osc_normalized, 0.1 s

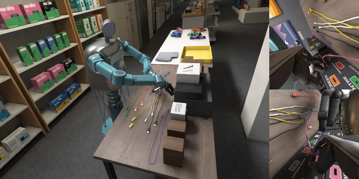R 667 -161 103, 58 -1 -81, -5 100 -6, 6, tips 18 32 107, 18 61 109, 6 45 63. L 588 -116 147, 94 -6 -34, 6 100 0, 33, tips 15 -14 109, 15 -80 110, 6 -44 74. Base. Camera 806 -1226 830, -35 78 -52, 94 33 -12

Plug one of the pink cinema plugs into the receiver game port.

[0.000, 0.000, 0.000, 0.000, 0.000, 0.000, 1.00, 0.000, 0.000, 0.000, 0.000, 0.000, 0.000, 0.000, 0.000, 0.000, 0.016, -0.062, -0.019, -0.002, 0.005, 0.000, 0.46, 0.000, 0.000, 0.000, 0.000, 0.000, 0.000, 0.000, 0.000, 0.000, 0.000, 0.000, 0.000]
